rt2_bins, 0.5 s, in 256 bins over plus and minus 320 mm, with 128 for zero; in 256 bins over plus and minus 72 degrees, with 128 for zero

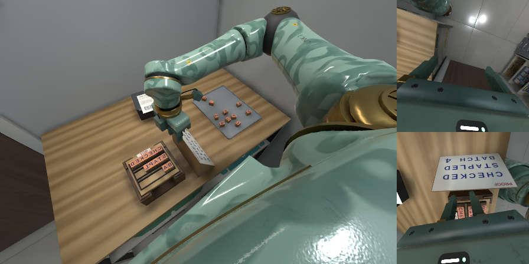R 386 -165 139, 0 0 -100, -100 -6 0, 31. L 334 461 348, 0 0 -100, 0 100 0, 110. Base. Head -40 56. Camera 129 -46 560, 43 -36 -83, -65 -76 0

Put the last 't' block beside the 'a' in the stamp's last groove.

0 155 82 125 128 128 148 184 128 128 128 128 128 128 0 128 128 128 128 128
